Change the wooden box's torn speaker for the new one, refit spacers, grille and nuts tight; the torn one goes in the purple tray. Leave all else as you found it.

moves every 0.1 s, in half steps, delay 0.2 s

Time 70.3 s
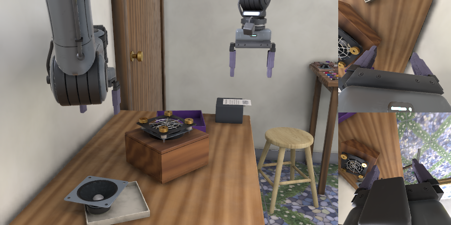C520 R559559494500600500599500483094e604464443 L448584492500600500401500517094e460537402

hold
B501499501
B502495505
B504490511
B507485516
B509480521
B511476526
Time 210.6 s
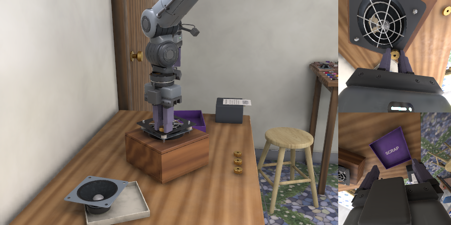C520 R504570576500600500526500597094e559475617 L495592474500600500588500453023e533477430

L500500500500392500500
L500500500500392500500
L500500500500392500500
L500500500500392500500
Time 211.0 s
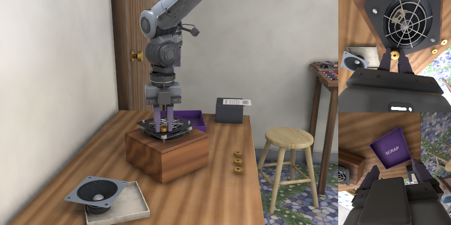C520 R504570577500600500526500597094e559475617 L495592474500600500595500532023e535481428

L500500500500392500500
L500500500500392500500e506510494
L500500500500392500500
L500500500500392500500
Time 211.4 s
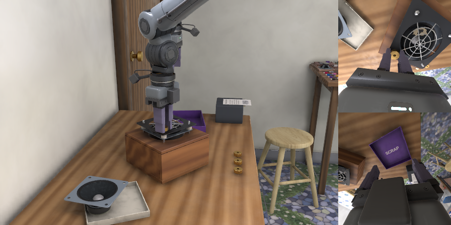C520 R504570577500600500526500597094e559475617 L495592474500600500540500592023e536485427

L500500500500390500500
L500500500500392500500
L500500500500392500500
L500500500500392500500
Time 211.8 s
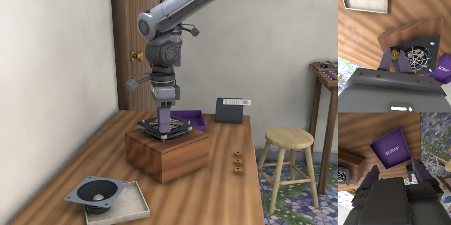C520 R504570577500600500526500597094e559475617 L495592474500600500459500591023e538489426

L500500500500392500500e504508498
L500500500500392500500
L500500500500392500500
L500500500500392500500
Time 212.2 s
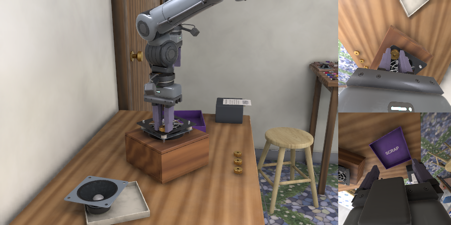C520 R504570577500600500526500597094e559475617 L495592475500600500405500531023e539492426

L500500500500392500500
L500500500500392500500
L500500500500392500500
L500500500500390500500
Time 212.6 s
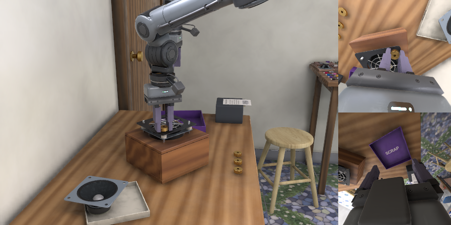C520 R504570577500600500526500597094e559475617 L495592475500600500413500450023e541496425

L500500500500390500500e504508500
L500500500500392500500
L500500500500392500500
L500500500500392500500
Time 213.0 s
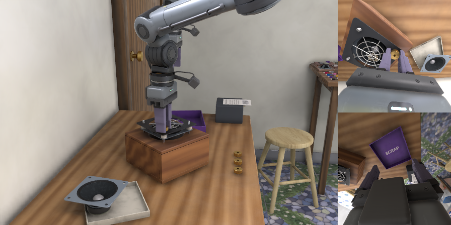C520 R504570576500600500526500597094e559475617 L495592474500600500479500402023e543498425

L500500500500396500512
L500500500500414500500
L500500500500440500500
L500500500500468500500
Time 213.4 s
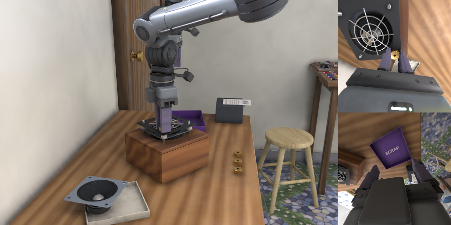C520 R504570576500600500526500597094e559475617 L495592474500600500552500415023e544502426

hold
hold
hold
hold
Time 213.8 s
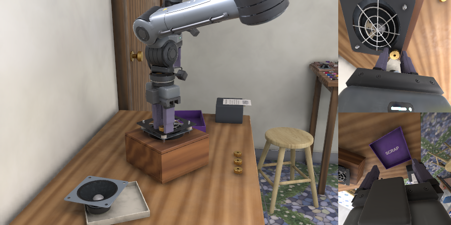C520 R504570576500600500526500597094e559475617 L495592474500600500564500423035e545502426

L500500502500514500500
L500500502500534500500
L500500500500564500500e494486498
L500500498500594500500
L500500498500606500500
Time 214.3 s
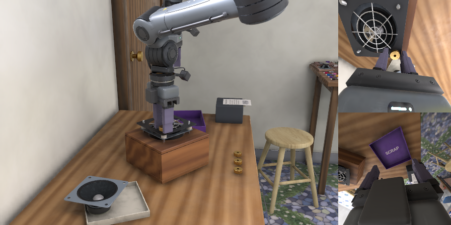C520 R504570577500600500526500597094e559475617 L495592475500600500540500408035e544501426

L502500500500608500500
L500500500500608500500
L498500500500608500500
L500500500500608500500e490480499
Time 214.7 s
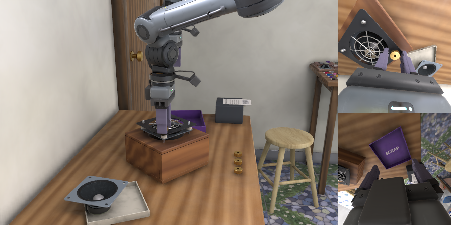C520 R504570577500600500526500597094e559475617 L495592475500600500460500408035e543498425

L500498500500608500500
L500498498500608500500
L500500500500608500500
L502502500500608500500
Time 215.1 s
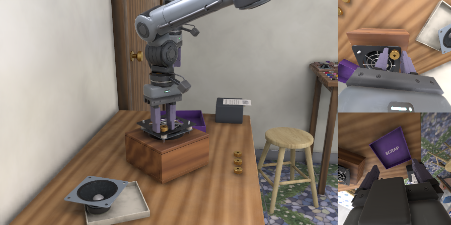C520 R504570576500600500526500597094e559475617 L495592474500600500405500468035e541494425

L500500502500608500500
L500500500500608500500e490480503
L500500500500608500500
L500500500500608500500
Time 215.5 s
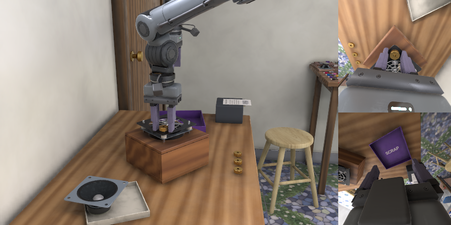C520 R504570576500600500526500597094e559475617 L495592475500600500413500549035e539491426

L500500500500608500500
L500498500500608500500
L500500500500608500500
L500500500500608500500
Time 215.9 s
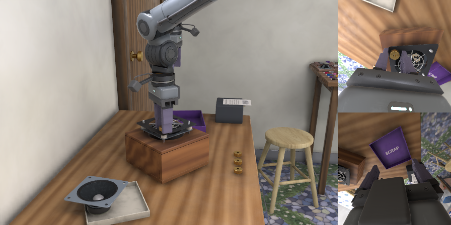C520 R504570576500600500526500597094e559475617 L495592474500600500478500597035e538488426

L500500500500608500500e494478502
L500500500502608500500
L500500500500608500500
L500500500500608500500
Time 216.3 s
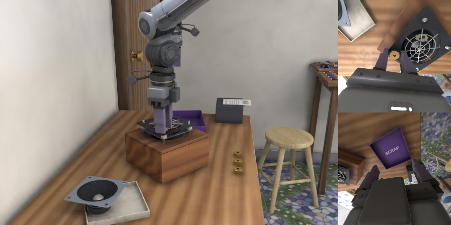C520 R504570577500600500526500597094e559475617 L495592475500600500557500582035e536484427

L500500500500602500465
L500500500500576500500
L500500500500546500500e494486506
L500500500500520500500
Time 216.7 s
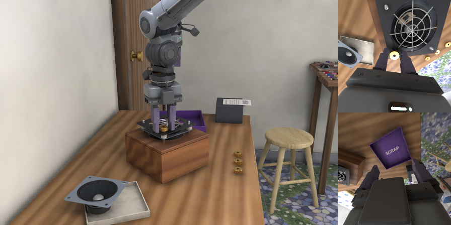C520 R504570576500600500526500597094e559475617 L495592474500600500597500523035e535481428

L500498500500502500500
L500500500500486500500
L500500500500468500500
L500500500500436500500
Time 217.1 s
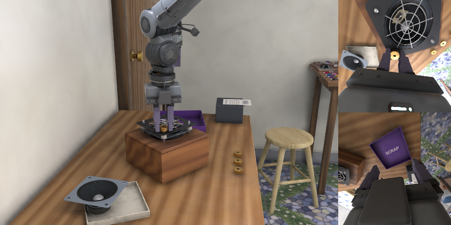C520 R504570576500600500526500597094e559475617 L495592475500600500598500519025e534480429

L500500500500406500500
L500500500500394500500
L500500500500392500500
L500500500500392500500
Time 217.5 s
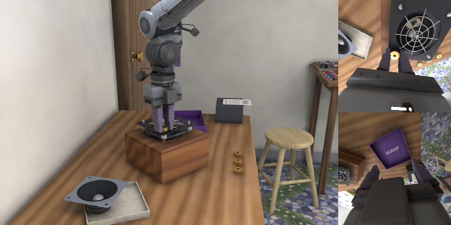C520 R504570576500600500526500597094e559475617 L495592474500600500568500574025e536484427

L500500500500392500500
L500500500500392500500e506512496
L500500500500392500500
L500500500500392500500
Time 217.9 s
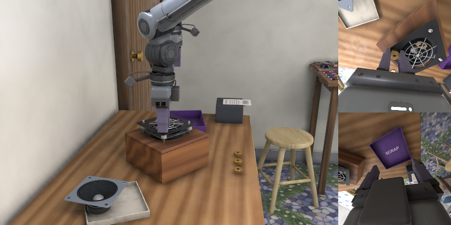C520 R504570577500600500526500597094e559475617 L495592474500600500491500600025e537487426

L500500500500390500500
L500500500500390500500
L500500500500392500500e504508498
L500500500500392500500
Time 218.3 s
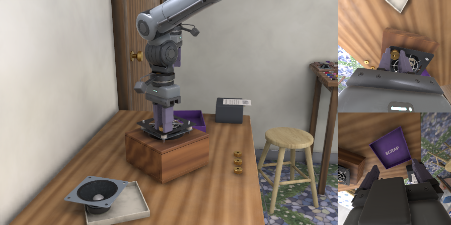C520 R504570577500600500526500597094e559475617 L495592474500600500420500560025e539491425

L500500502500392500500
L502500500500392500500
L500500500500392500500
L500500500500392500500
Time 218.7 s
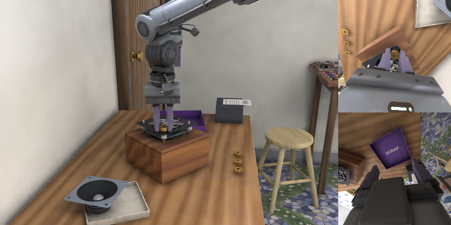C520 R504570576500600500526500597094e559475617 L495592474500600500402500481025e541494425

L500500502500392500500
L500500502500392500500
L500500500500392500500e504508500
L500500500500392500500
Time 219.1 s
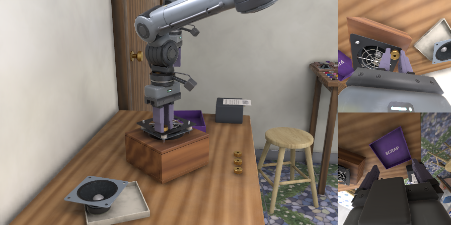C520 R504570576500600500526500597094e559475617 L495592475500600500448500415025e542498425

L500498500500392500500
L500498500500392500500
L500498500500398500500
L500496500500426500500
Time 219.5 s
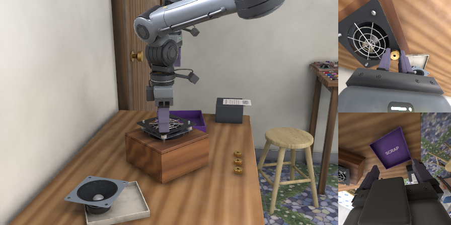C520 R504570576500600500526500597094e559475617 L495592474500600500528500404025e544500425

L500496500500458500500
L500498500500480500500
hold
hold
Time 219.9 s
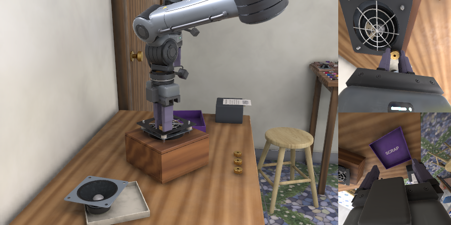C520 R504570576500600500526500597094e559475617 L495591474500600500563500422025e544502425

L500488500
L504476500500502500500
L525474494500514500500e506478474
L551480486500530500500e515466457
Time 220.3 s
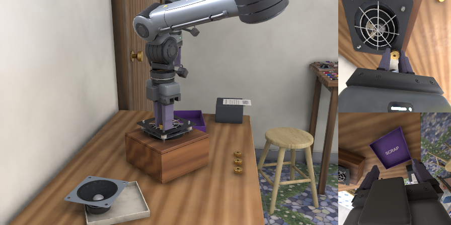C520 R504570577500600500526500597094e559475617 L495589475500600500562500422025e544501425

L572490479500558500500e526468450
L580498480502586498500
L582502482500598498500
L580500482500600500500
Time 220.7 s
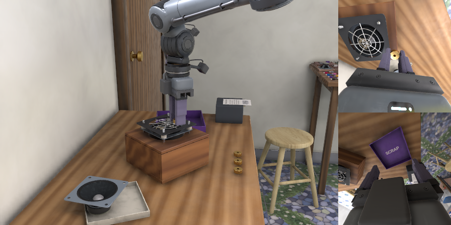C520 R504570576500600500526500597094e559475617 L510586471500600500523500403025e550495414

L578500480500600498500
L576502478500602498500
L574506482500602500500
L576514482500602500500
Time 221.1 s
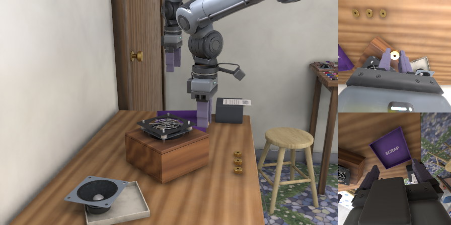C520 R504570576500600500526500597094e559475617 L527586466500600500448500414025e558491406

L569528483500602500500
L559542485500602500500
L545558489502602500500
L531570492502602500500
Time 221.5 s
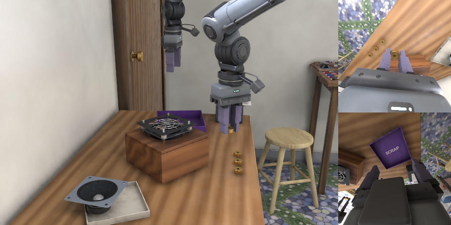C520 R504570576500600500526500597094e559475617 L543592463500600500403500477025e564489401

L516576495500602500500
L506578498500600500500
L502580500500594500500e484532523
L500578500500580502500
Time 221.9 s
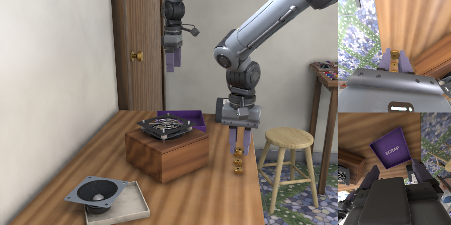C520 R504570577500600500526500597094e559475617 L547609462501600500414501551025e564496403

L498564500502550502500
L500550500500524500500
L500534500
L500522502500502500510
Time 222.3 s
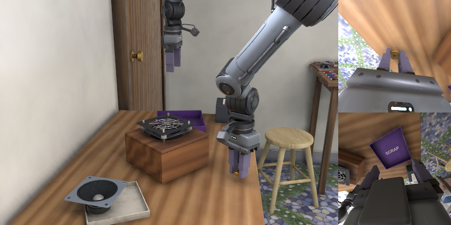C520 R504570576500600500526500597094e559475617 L547624461500600500442501582025e562503408

L500512500
hold
hold
hold
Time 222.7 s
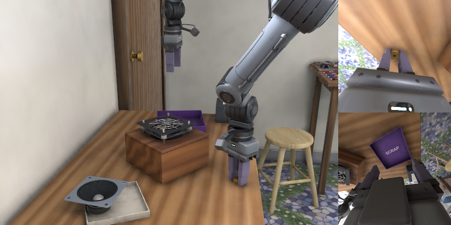C520 R504570576500600500526500597094e559475617 L547627462500600500443501582035e562504410

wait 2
R503506486498500502460 L500486500500500500491
R506512470494502504460 L500470500500504500500
R510520451481504511460 L500448498500528500500
R509524438468506520500 L498428500500558500500
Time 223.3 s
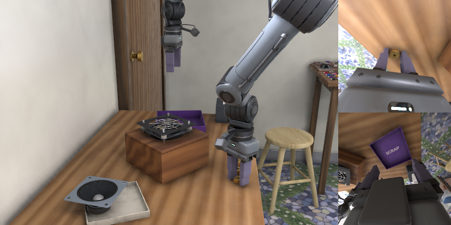C520 R504571574499600499526502597094e559477617 L547625462500600500444500583035e562503408

R509524433460508523460e541544567 L500420500500584500500
R509520433456510525460e547550566 L500420500500598500500
R509518433454510525460e555560562 L500420500500604500500
R507516434452510524464e556566550 L500420500500604500500
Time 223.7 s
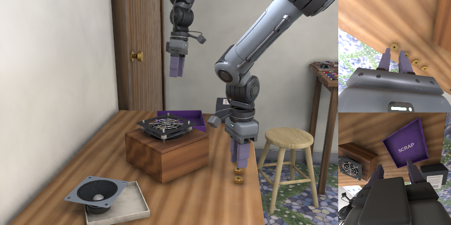C520 R506576561485596475529528591052e567486630 L547609462500600500490500600026e562492403

R507516434452508524500e559572539 L500422500500600500500
R509514435452508524500e558574527 L500428500500588498500
R511514437452508522500e557574512 L502444500500558498500
R511514439450506522500e554576498 L502462500500528500500
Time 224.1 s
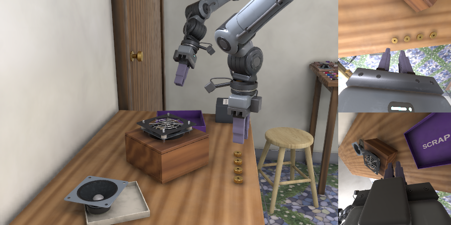C520 R508580546466577446527563573008e579501638 L547591462499600500562500578026e564484399

R511512441450506522500e549578484 L502480500500510500500
R511514441450506522500e547580468
R511512441450504522500e542578451
R513512441450504522500e539578435
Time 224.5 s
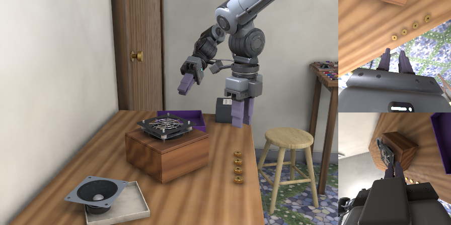C520 R511583532453546425518588544008e589518634 L548584462500600500577500564026e565481398

R513514439454504521500
R515518437459502517500
R507524438473500512500
R498532446490500505500
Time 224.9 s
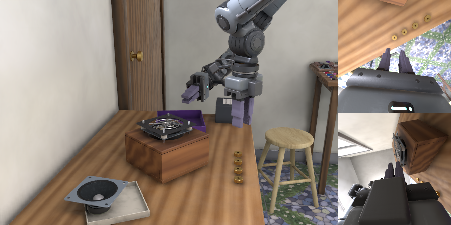C520 R513586519447510416504600509008e597534617 L548584462500600500577500564026e564481398

R489528461
R488524473500502500500
R493514487
hold
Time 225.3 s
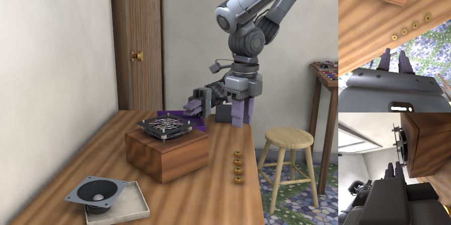C520 R513592508447500415500600500008e596538601 L547584462500600500577500564026e564481398

hold
hold
R495502490
R487504483
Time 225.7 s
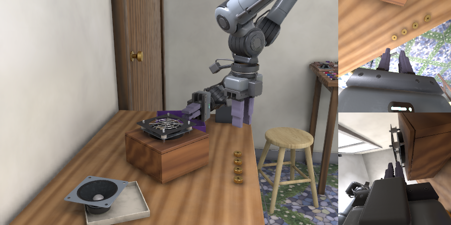C520 R512593507446500416500600500008e596538600 L547584462500600500577500564026e564481398

R486502479
R486500479
R487500481
R489500483
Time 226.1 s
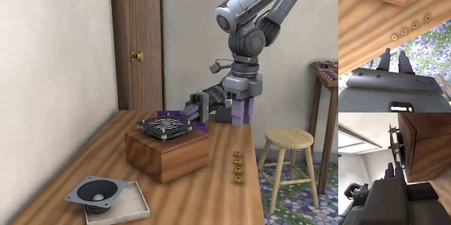C520 R510594504446500416500600500008e594538593 L547584462500600500577500564026e564481398

R493500489
hold
hold
R500500500500500500492
